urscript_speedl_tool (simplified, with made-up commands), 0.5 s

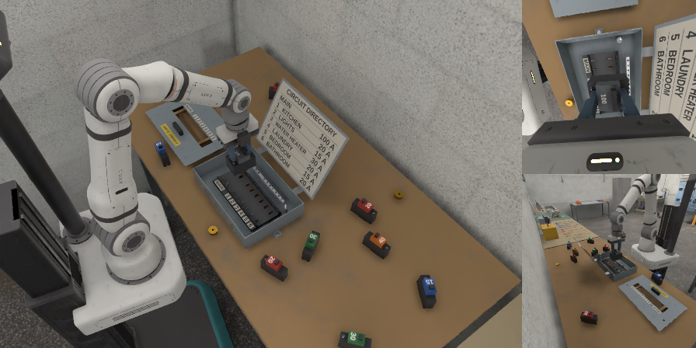R -84 1003 859, 1 100 0, 85 -1 53, 39. Base. Camera 2019, -2 79 61, 100 2 0

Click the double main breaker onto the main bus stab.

speedl(in_tool([0.057, -0.011, 0.047, 0.00, -0.01, -0.05]), a=5)
rq_move(190)
set_base([0.000, 0.000, 0.000])
